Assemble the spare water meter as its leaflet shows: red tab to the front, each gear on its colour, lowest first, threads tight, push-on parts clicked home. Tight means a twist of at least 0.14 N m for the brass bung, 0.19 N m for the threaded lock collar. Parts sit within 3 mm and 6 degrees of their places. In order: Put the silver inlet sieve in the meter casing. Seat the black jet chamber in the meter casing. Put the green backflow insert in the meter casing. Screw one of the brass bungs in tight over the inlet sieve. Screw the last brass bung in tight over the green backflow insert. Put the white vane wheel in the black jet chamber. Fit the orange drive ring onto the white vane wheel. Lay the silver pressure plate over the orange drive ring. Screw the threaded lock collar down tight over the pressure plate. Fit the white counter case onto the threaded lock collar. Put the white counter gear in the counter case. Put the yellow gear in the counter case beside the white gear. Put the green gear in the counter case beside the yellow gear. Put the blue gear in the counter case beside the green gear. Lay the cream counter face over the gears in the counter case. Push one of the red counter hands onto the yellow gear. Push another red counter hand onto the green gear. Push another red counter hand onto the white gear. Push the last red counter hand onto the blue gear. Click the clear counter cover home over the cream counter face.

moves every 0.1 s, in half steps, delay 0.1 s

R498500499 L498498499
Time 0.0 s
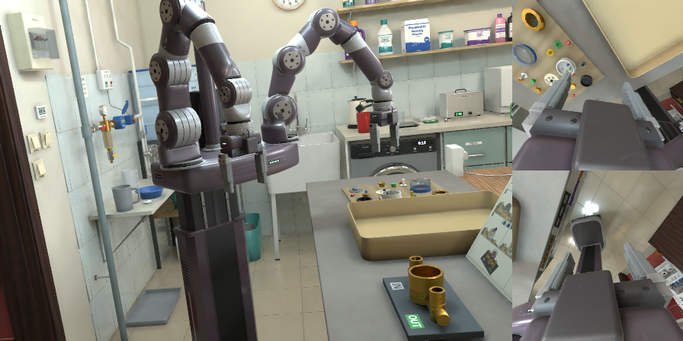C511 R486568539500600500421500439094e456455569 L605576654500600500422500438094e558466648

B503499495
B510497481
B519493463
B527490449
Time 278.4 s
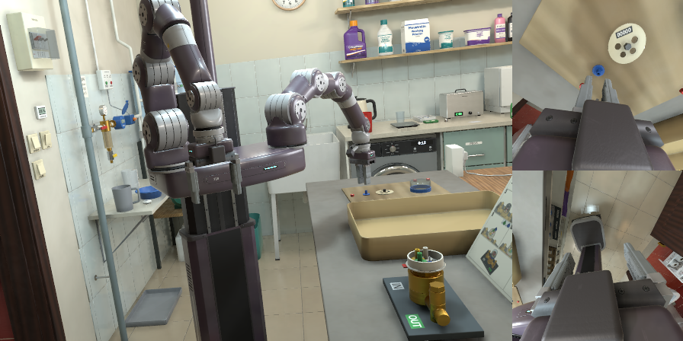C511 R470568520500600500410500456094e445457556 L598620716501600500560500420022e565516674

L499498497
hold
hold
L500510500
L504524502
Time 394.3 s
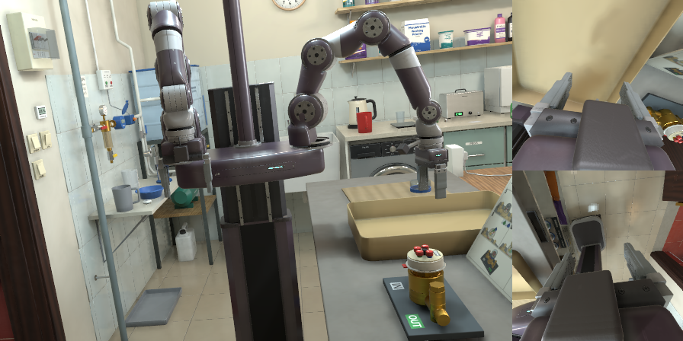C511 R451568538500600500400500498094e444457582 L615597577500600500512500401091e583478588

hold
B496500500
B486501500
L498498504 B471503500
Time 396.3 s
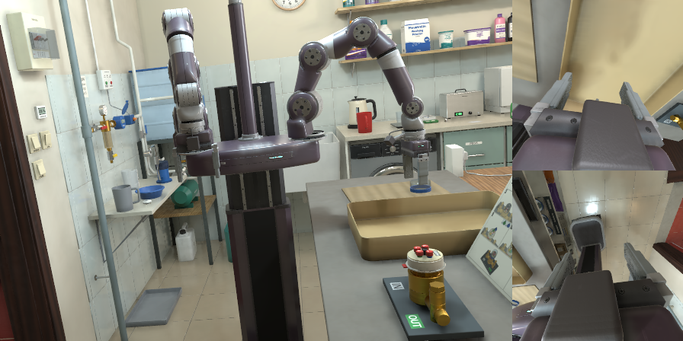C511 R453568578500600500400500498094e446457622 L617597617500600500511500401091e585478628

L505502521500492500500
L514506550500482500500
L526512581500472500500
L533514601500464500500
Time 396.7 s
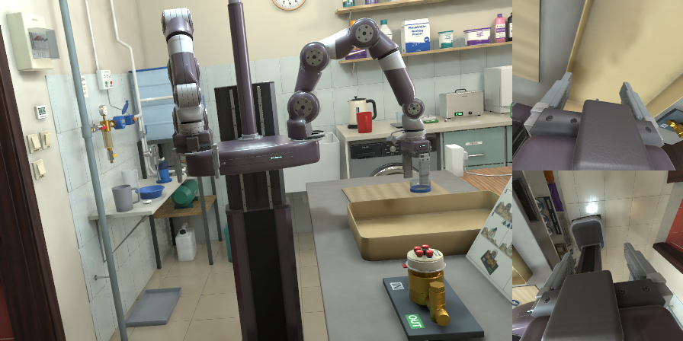C511 R453568578500600500400500498094e446457622 L621599626499600500524500403091e588480633

L539516612501462498500
L539516615501462498500
L539516615503462499500
L538518617503464499500
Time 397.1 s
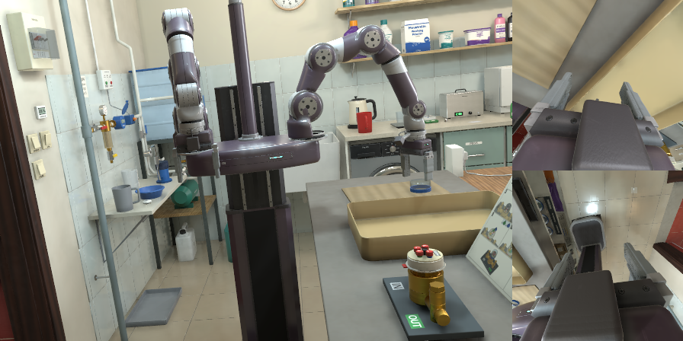C511 R453568578500600500400500498094e446457622 L630603650499600499550500413091e594485648

L540518618503468499500
L538516617503470499500
L538516617503470499500
L540516618503472499500
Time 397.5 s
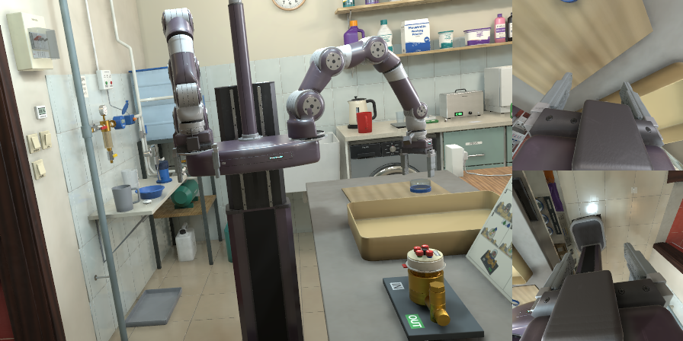C511 R453568578500600500400500498094e446457622 L639607676499600499569500428091e599494663

L540518618502476496500
L539518615502478496500
L539520612503480499500
L536526604503482499500
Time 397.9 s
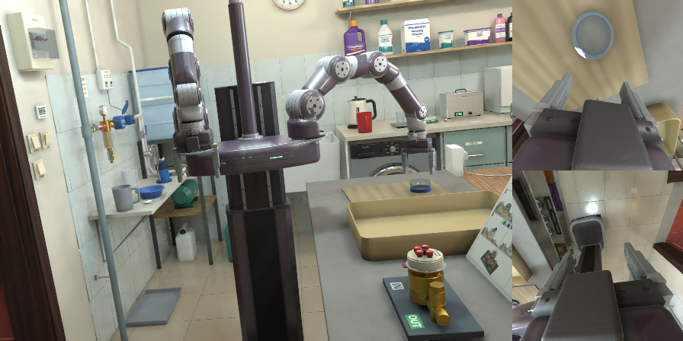C511 R453568578500600500400500498094e446457622 L648612700499600499580500440091e602507677

L525534574503488499500
L514536543504494497500
L506522519
hold
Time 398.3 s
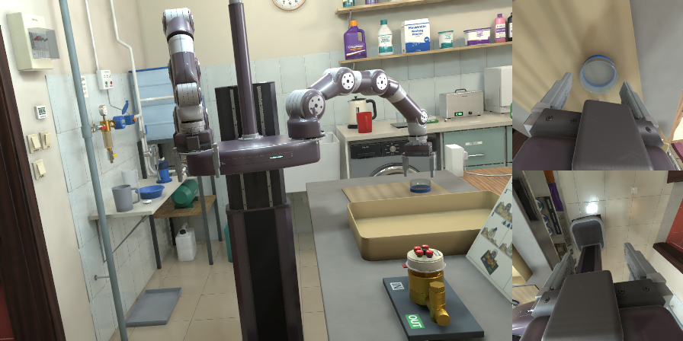C511 R453568579500600500400500498094e446457622 L652619712500600500584500445091e603520683

hold
hold
L499498497500500500500
hold
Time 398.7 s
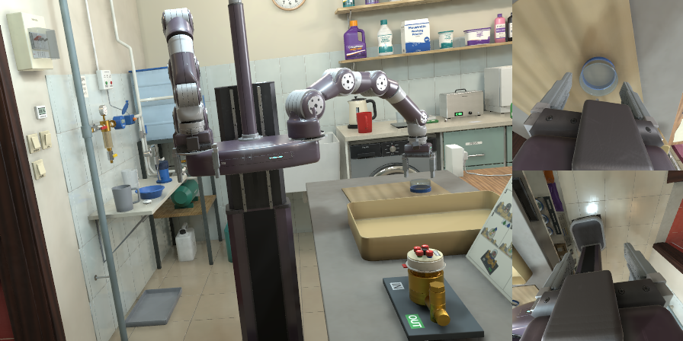C511 R453568578500600500400500498094e446457622 L652619711500600500584500445091e603520683

L499504497
L500514496
L499522493
L499524493
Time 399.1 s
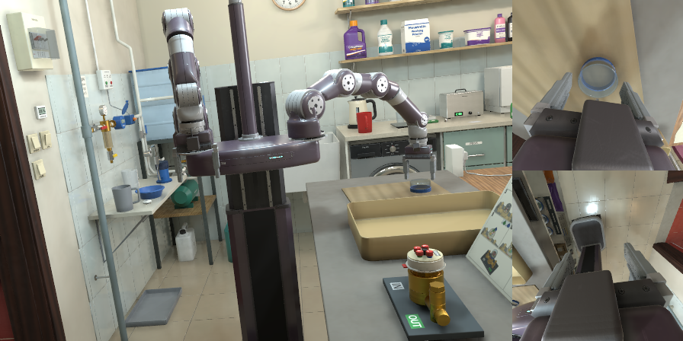C511 R453568578500600500400500498094e446457622 L652622711500600500584500445091e604522683

L497522494
L497514496
L499508497
hold
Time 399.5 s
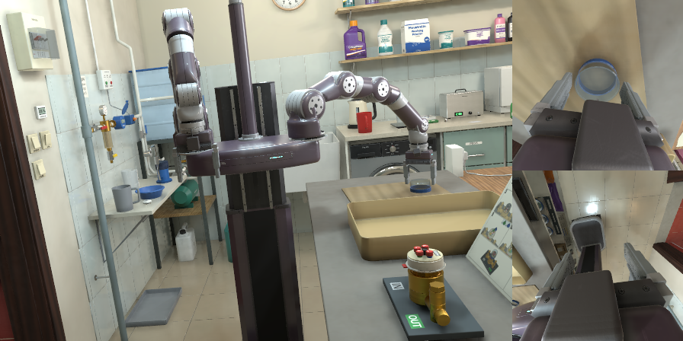C511 R453568578500600500400500498094e446457622 L652626710500600500584500445091e604525683

L498500499
hold
L498498499500500500476
hold
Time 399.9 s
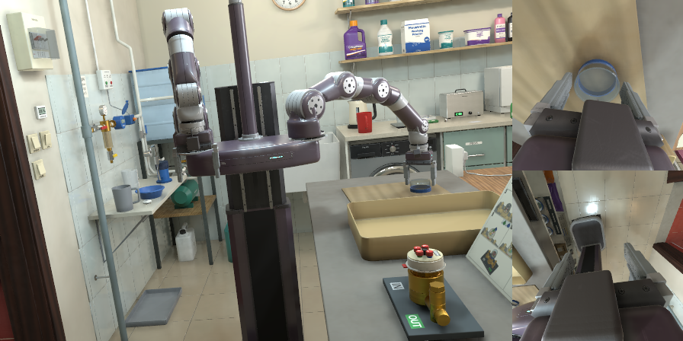C511 R453568578500600500400500498094e446457622 L652626710500600500584500445079e604526683

hold
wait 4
L497498496
L498496495
hold
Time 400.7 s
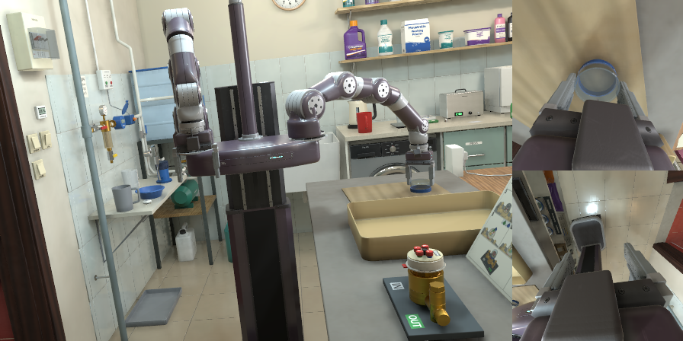C511 R453568578500600500400500498094e446457622 L652626710500600500584500445077e604525683

hold
hold
L496472498
L495444493
L488422471500502500500
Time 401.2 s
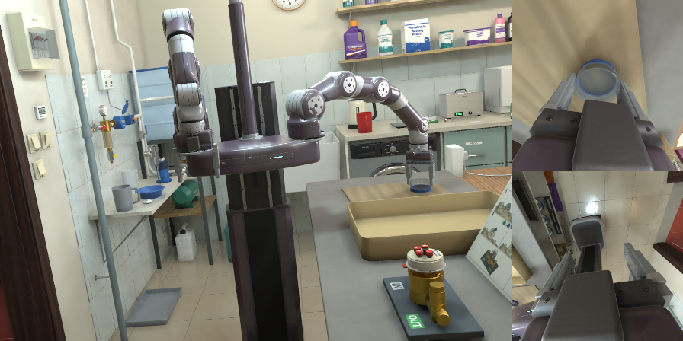C511 R453568578500600500400500498094e446457622 L652622710500600500584500445077e604520682

L479418442500504500500
L467436408499508502500
L459464384498512504500
L456480376499516502500
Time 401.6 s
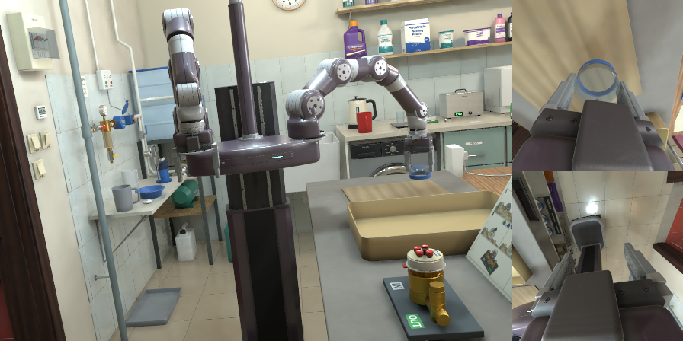C511 R453568578500600500400500498094e446457622 L647608695501600501581500441077e601500672

L456482376499518502500
L456480376499520502500
L455480378497522501500
L455482378497524501500
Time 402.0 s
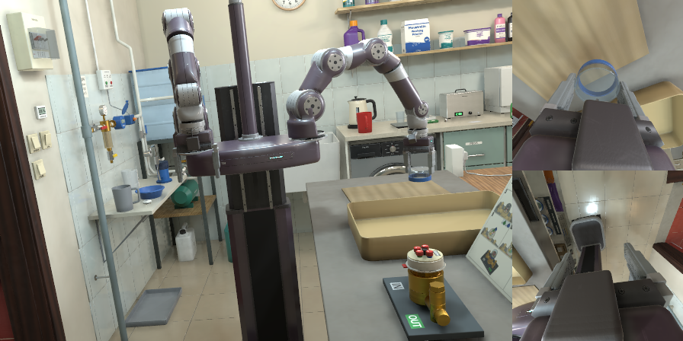C511 R453568578500600500400500498094e446457622 L638604669501600501572500431077e597489657

L455482378497526501500
L458480377499528502500
L456480376499530502500
L457482379497532501500
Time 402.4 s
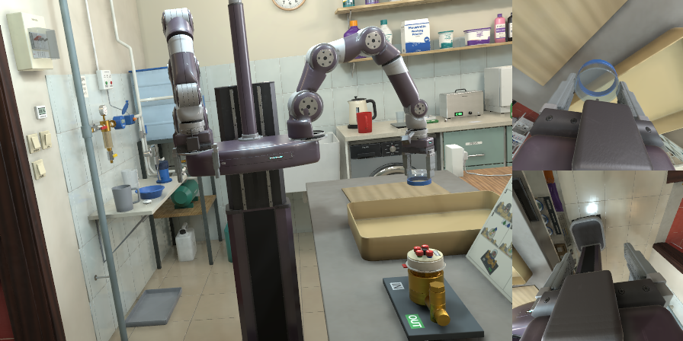C511 R453568578500600500400500498094e446457622 L629600643501600501557501418077e592482641

L458484386496532503500
L467486408496528503500
L477488436497522501500
L486492466
